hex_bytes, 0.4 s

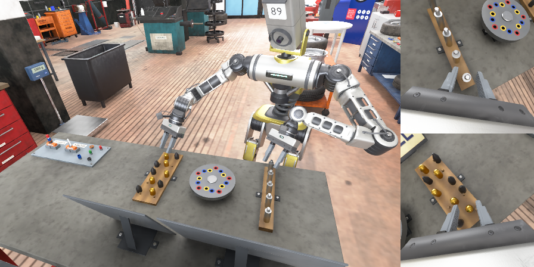R -187 610 794, -41 82 -40, -70 0 72, 39. L 247 605 671, -47 81 -36, -61 0 79, 42. Base. Camera 680, -3 56 83, 100 5 0

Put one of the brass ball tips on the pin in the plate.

800800800800800800A4B73480091F8008008009EF800800800
